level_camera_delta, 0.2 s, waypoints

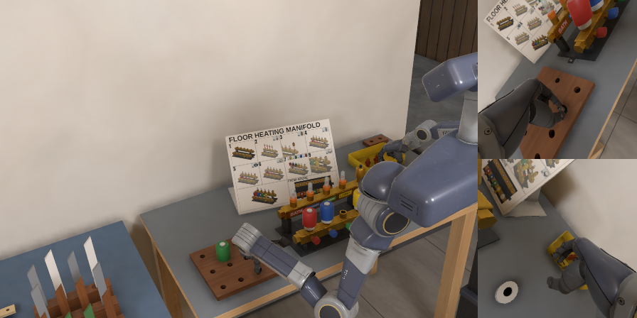R 527 1068 1689, -2 100 9, -69 -8 72, 40, tips 15 19 124, 24 75 125, 7 74 125, -10 40 66, -21 39 60. L -16 1101 1193, 0 100 0, -5 0 -100, 2, tips 15 -35 125, 16 -58 126, 6 -45 63, -10 -42 57, -22 -42 51. Base. Camera 1129, -3 51 86, 100 7 0

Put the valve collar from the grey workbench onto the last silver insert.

R507511423490476497499t500501500r500500500l501500499 L500499500501500500498t501489497i501510497m500500500r500499499l500500500 B501500500
